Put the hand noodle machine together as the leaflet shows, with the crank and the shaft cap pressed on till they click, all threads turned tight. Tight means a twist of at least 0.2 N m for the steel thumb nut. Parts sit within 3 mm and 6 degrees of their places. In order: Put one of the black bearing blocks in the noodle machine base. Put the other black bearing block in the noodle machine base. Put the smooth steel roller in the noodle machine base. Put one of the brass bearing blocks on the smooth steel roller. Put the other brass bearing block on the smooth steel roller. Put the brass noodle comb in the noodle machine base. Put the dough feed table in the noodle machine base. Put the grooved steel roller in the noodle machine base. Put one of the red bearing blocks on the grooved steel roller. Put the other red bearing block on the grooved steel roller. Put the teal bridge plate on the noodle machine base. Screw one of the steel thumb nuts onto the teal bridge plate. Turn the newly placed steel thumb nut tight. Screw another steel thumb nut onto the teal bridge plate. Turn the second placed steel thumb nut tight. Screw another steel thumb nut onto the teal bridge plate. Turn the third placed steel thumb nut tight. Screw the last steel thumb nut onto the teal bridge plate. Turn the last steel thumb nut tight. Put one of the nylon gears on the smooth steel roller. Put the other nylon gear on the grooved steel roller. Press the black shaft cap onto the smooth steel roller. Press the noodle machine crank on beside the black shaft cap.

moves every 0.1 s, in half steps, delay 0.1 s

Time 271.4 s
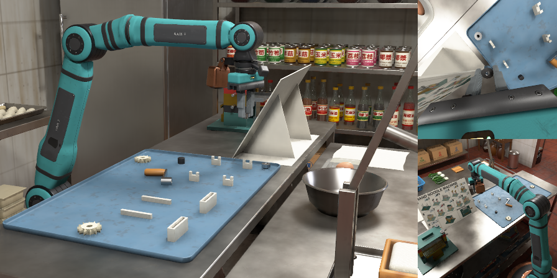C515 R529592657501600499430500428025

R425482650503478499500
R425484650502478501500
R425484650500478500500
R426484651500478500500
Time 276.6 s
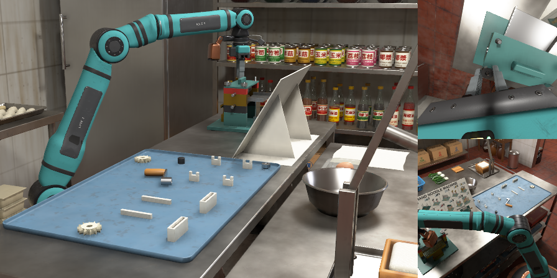C515 R533586813500600500522500403025

R497502501500592500500
R497502501500628500500
R497502501502642501500
R497502501502646501500
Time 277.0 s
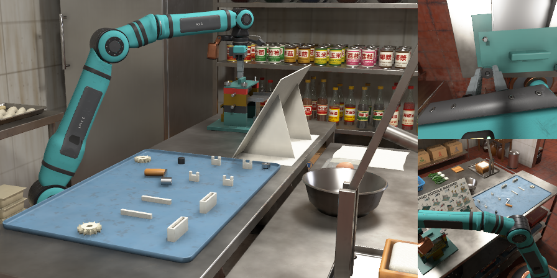C515 R533586813500600500474500403024

R497502501502648501500
R497502501502648501500
R497502501503648499500
R497502501501648498500
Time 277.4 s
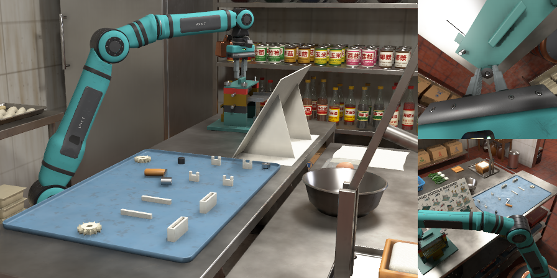C515 R533586813500600500412500453024

R499502502501648498500
R499502502503648499500
R499502502501648498500
R499502502501648498500
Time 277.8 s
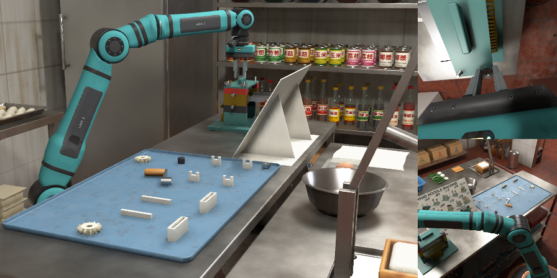C515 R533586813500600500406500533024

R499502502501648498500
R499502502501650498500
R500500500501650498500
R500500500501648498500
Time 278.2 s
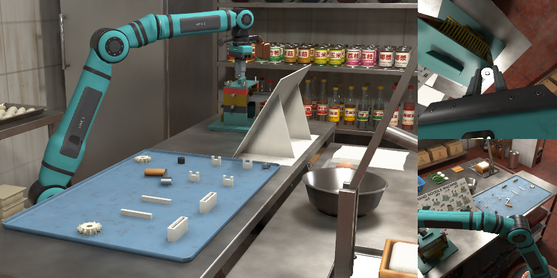C515 R533586813500600500461500592024

R500500500501648498500
R500500500500648500500
R500500500500648500500
R500500500500648500500
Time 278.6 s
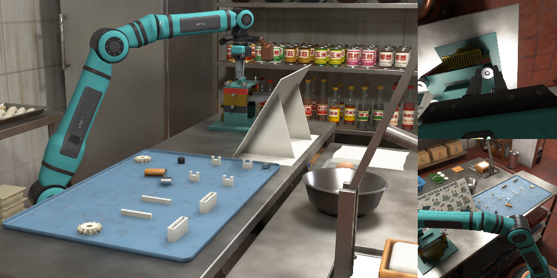C515 R533586813500600500542500591024

R500500500500648500500
R500500500500648500500
R500500500500648500500
R500500500500650500500
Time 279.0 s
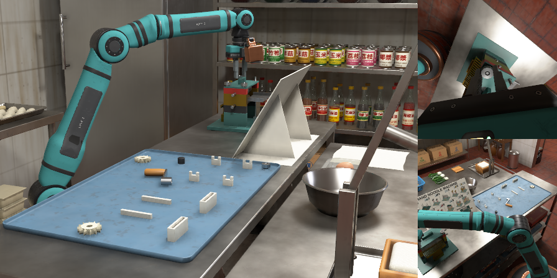C515 R533586813500600500595500531024

R498500499500650500500
R498500499500648500500
R498500499500640500500
R498500499500602500500
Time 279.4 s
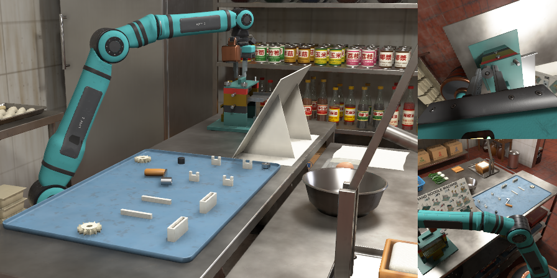C515 R533586813500600500587500450024

R498500499500558500510
hold
hold
hold
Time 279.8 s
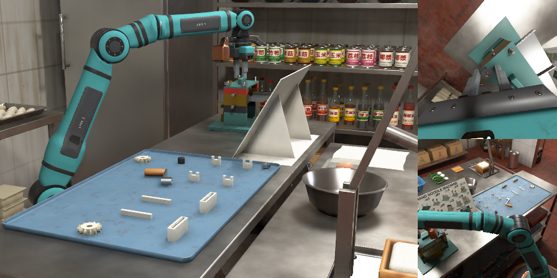C515 R534587813500600500565500424034

R496496498500494500500
R498496499500454500500
R498496499500410500500
R498496499501374498500
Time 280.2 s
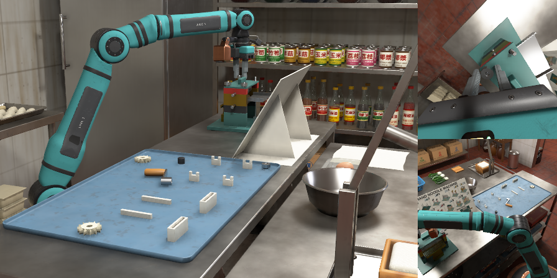C515 R534586813500600500574500432034

R496496500501358498500
R496496500501354498500
R496498500498352499500
R498498499498352499500
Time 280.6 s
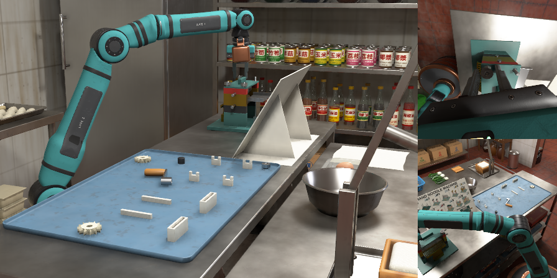C515 R534586813500600501600500504034

R498498499498352499500
R496496498501352498500
R496496498501352498500
R496496498501352498500
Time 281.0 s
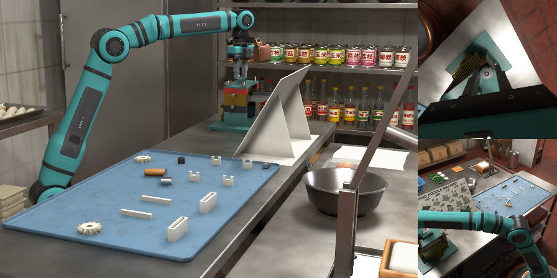C515 R534586813500600500564500577034

R496496498500352500500
R498498499500352500500
R498496499500352500500
R498496499501352498500
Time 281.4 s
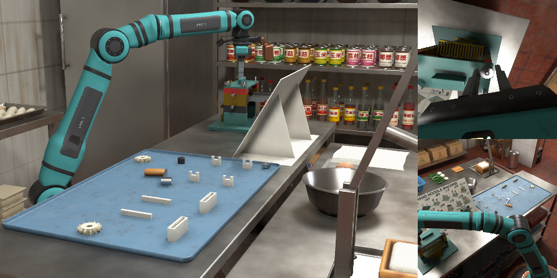C515 R534586813500600500486500599034

R496496498501352498500
R496496498500352500500
R496498498500354500500
R497498501500354500500
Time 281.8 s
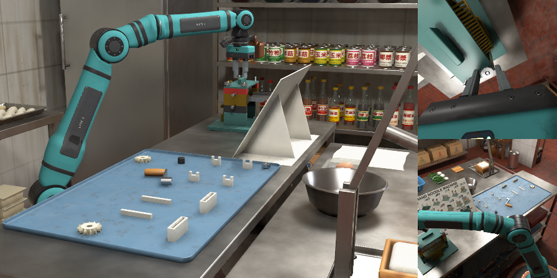C515 R534586813500600500417500556034

R497498501500352500500
R496496498500352500500
R496496498500352500500
R498496499500352500500
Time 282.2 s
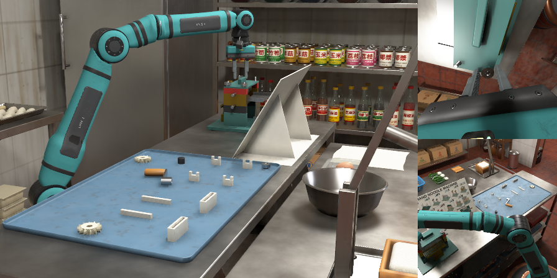C515 R533586813500600500403501476034

R498496499500352500500
R498498499498352499500
R498498499498352499500
R496496500498352499500
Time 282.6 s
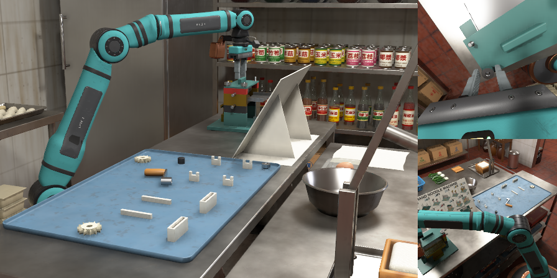C515 R534586813501600500452501412034

R496496500500360500500
R496496498500398500500
hold
R498498499
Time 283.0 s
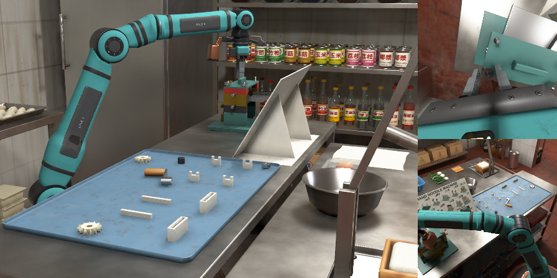C515 R533586813500600501521501402034

R497498501498494499466
hold
hold
hold
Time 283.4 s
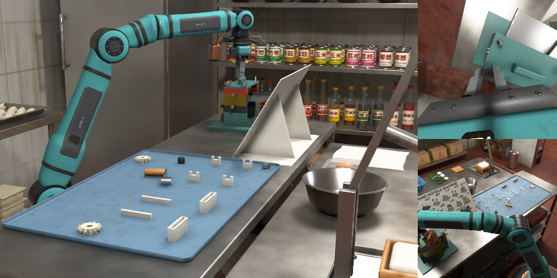C515 R534586813500600500526500404026

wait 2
R498496499500546500500
R498496499500594500500
R498496499500630500500
R497496501500642500500
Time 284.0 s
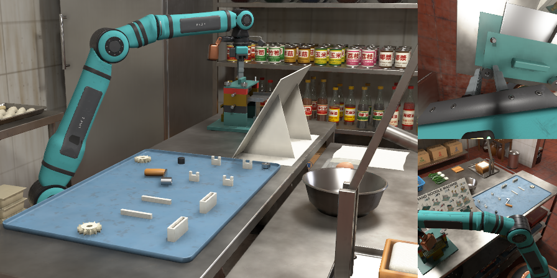C515 R534586813500600500497500400026

R497496501502646501500
R497496501502648501500
R497496501502650501500
R497496501502650501500
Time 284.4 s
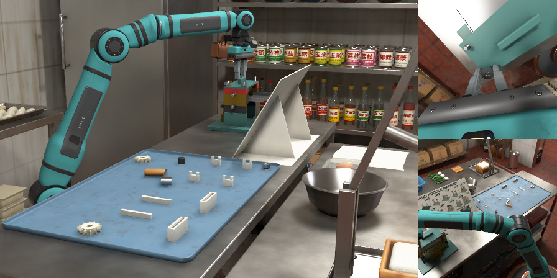C515 R534586813500600500425500433026

R497496501501650498500
R499496502501650498500
R499496502501650498500
R499496502501650498500
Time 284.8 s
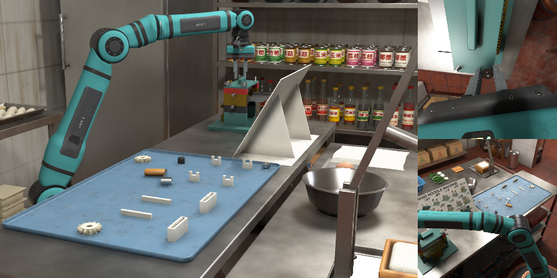C515 R533587813500600500401500511026

R499496502501650498500
R499496502501648498500
R499496502501648498500
R501496503501648498500
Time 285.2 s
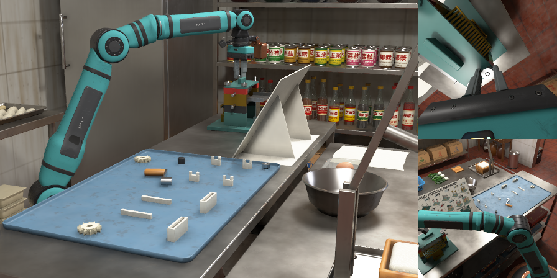C515 R533587813500600500441500581026

R502496501501650498500
R502496501501650498500
R502496501501650498500
R500494500501650498500
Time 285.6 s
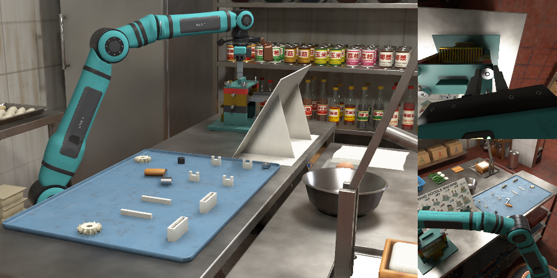C515 R533587813500600500521500598026

R500494500501650498500
R500494500501650498500
R500494500500650500500
R500494500500648500500
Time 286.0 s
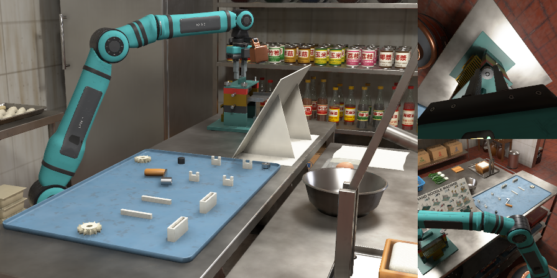C515 R533587813500600500587500550026

R501494498500648500500
R499494497500648500500
R499494497500650500500
R498494499500642500500
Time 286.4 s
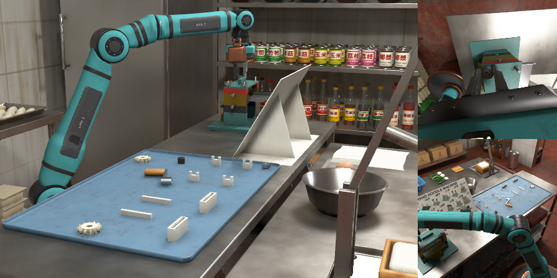C515 R533587813500600500595500470026

R498494499500604500500
R498494499500558500510
R498494499500524500508
hold
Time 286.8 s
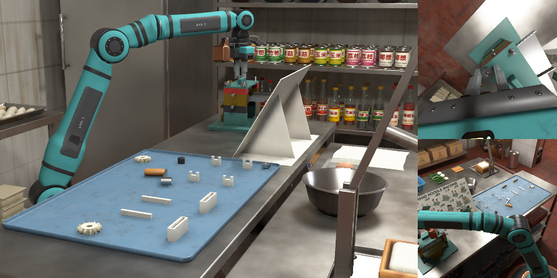C515 R534586813500600500566500425036

hold
R496496498501492498500
R496496498501454498500
R496496498500408500500
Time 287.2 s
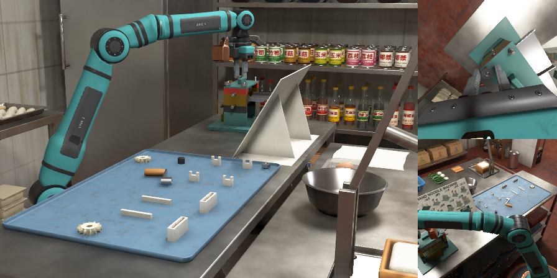C515 R534586813500600500566500425034

R498498499500374500500
R498498499500360500500
R496498500500354500500
R496496500499352497500
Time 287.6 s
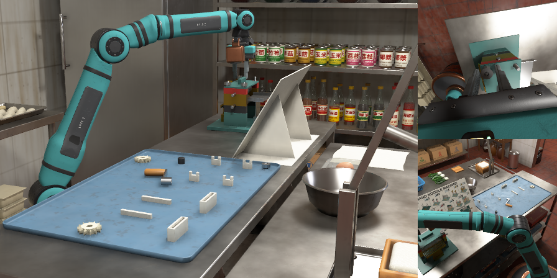C515 R534586813500600501599500483034

R496496500499352497500
R498496499499352497500
R496496498500352500500
R498498499500352500500
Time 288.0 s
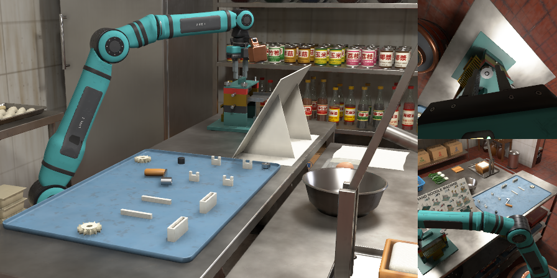C515 R534586813500600500579500562034

R496496498500352500500
R498496499501352498500
R496496498501352498500
R496496498501352498500
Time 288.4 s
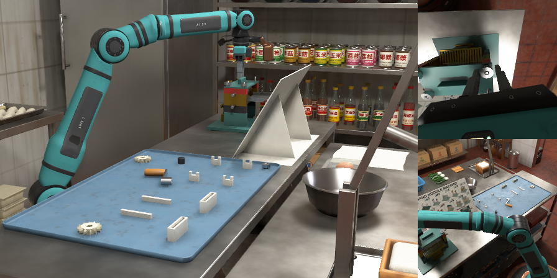C515 R534586813500600500507500600034

R496498498500352500500
R498496499500352500500
R498498499500354500500
R498496499500354500500
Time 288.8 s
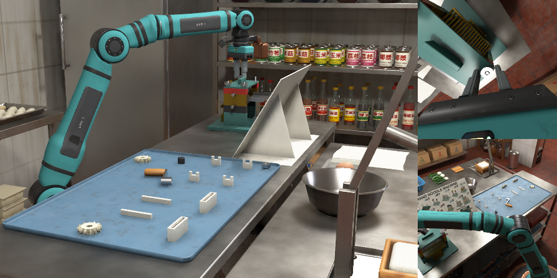C515 R534586813500600500431500572034

R496496498500352500500
R496496498500352500500
R498498499500352500500
R498498499500352500500
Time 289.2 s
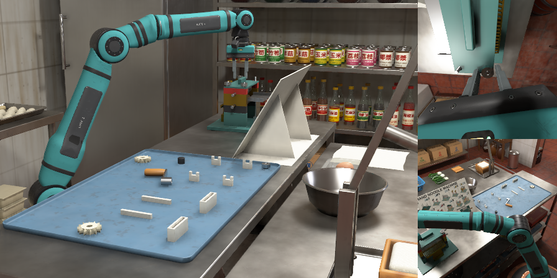C515 R534586813501600500400501497034

R498498499500352500500
R496496500500352500500
R496496500500352500500
R496496500500352500500
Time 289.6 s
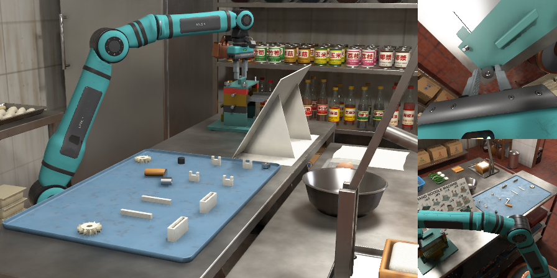C515 R534586813501600500435501424034

R498498499498352499500
R498498499498360499500
R498498499498398499500
hold
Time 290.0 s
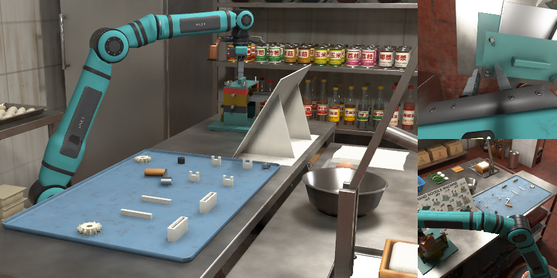C515 R534586813501600501511501401034

hold
R496496498500494500466
hold
hold
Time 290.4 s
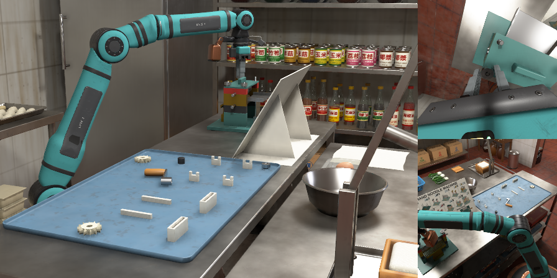C515 R534586813500600500526500404026

hold
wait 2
R497496501500546500500
R497496501500594500500
R497496501500630500500
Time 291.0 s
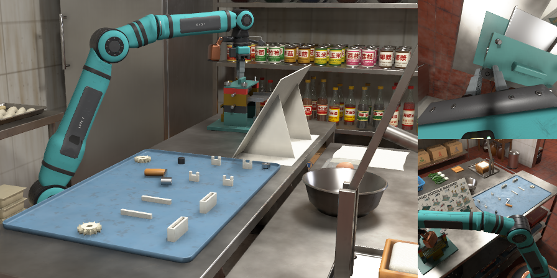C515 R534586813500600500515500401025

R497496501500642500500
R497496501502646501500
R497496501502648501500
R497496501502648501500
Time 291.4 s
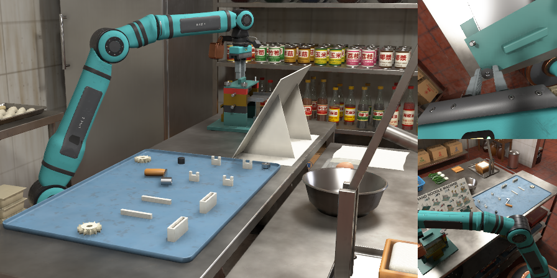C515 R534587813500600500440500420025

R497496501503648499500
R497496501503648499500
R499496502501648498500
R499496502501648498500
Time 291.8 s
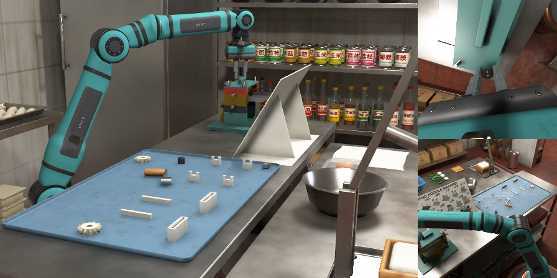C515 R533587813500600500400500491025

R499496502501648498500
R497494501501648498500
R498494499501648498500
R498494499501648498500
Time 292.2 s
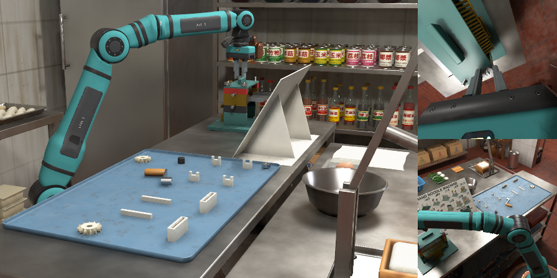C515 R533587813500600500426500567024

R498494499501648498500
R498494499501648498500
R497494501501648498500
R497494501501648498500
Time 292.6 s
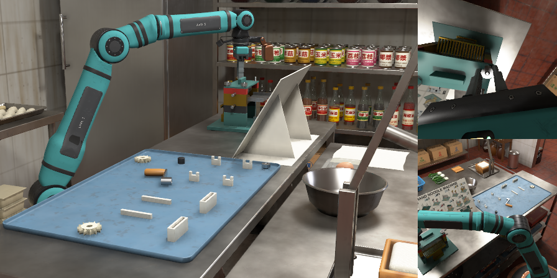C515 R533587813500600500500500600024

R497494501501648498500
R497494501501648498500
R498494499500648500500
R500494500500648500500
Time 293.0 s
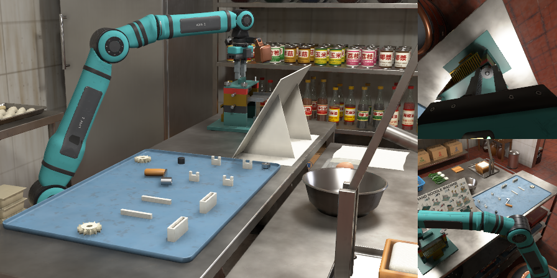C515 R533587813500600500575500567024

R500494500500648500500
R499494502500648500500
R499494502500648500500
R499494502500648500500
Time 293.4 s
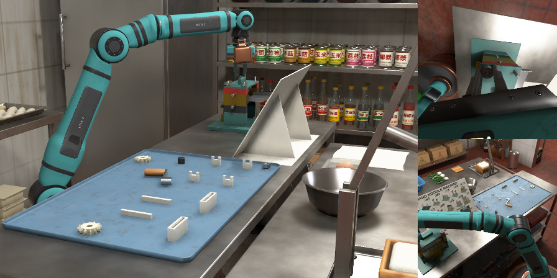C515 R533587813500600500599500489024

R499494502500640500500
R500494500500602500500
R500494500500558500510
hold
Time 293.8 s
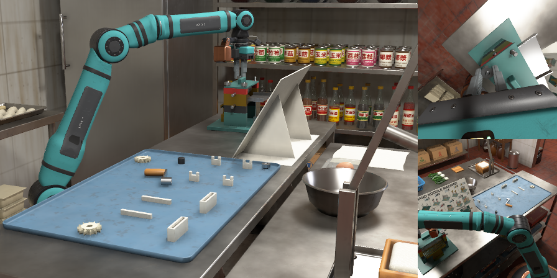C515 R533587813500600500569500427025

hold
hold
R496496498501492498500
R496496500501452498500
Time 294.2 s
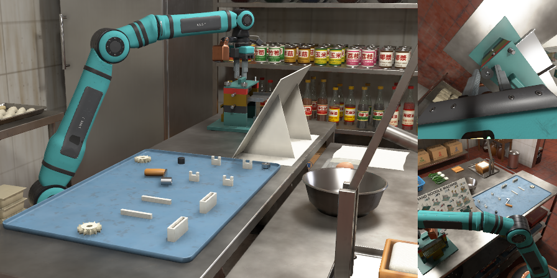C515 R534586813500600500564500423034

R496496500500408500500
R496496500500374500500
R498498499500360500500
R498498499501354498500
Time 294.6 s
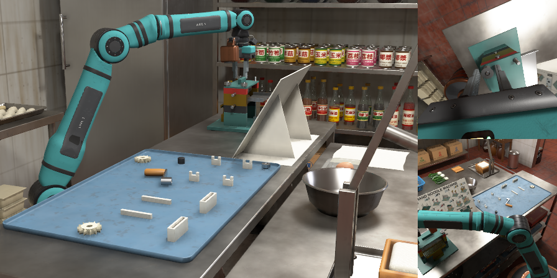C515 R534586813500600500593500463034

R496496498501352498500
R496496498499352497500
R496496498499352497500
R498498499498352499500
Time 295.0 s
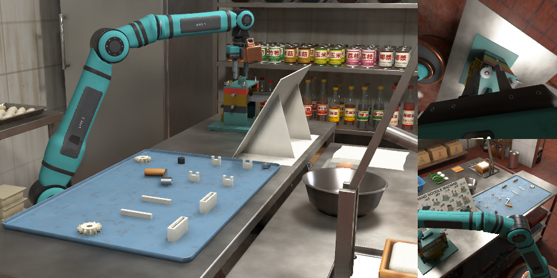C515 R534586813500600500590500544034

R498498499500352500500
R498496499500352500500
R496496498501352498500
R496496500501352498500
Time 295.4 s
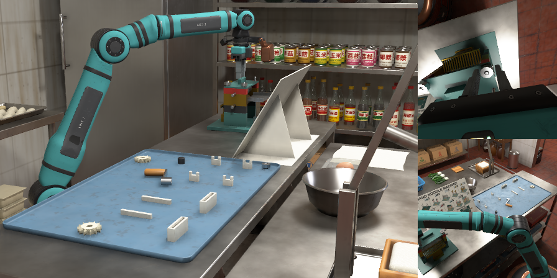C515 R534586813500600500528500596034

R496496500501352498500
R496496498500352500500
R498496499500352500500
R498496499500352500500
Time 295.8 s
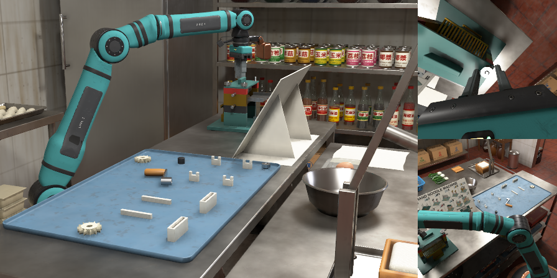C515 R533586813500600500447500585034

R498498499500352500500
R496498498500352500500
R496496498500352500500
R496496498500352500500
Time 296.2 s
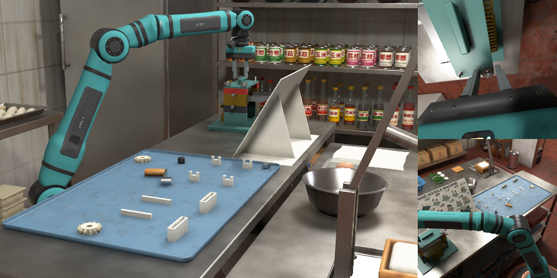C515 R534586813500600500402500518034

R498496499500354500500
R498498499500354500500
R498498499500352500500
R496498498500352500500
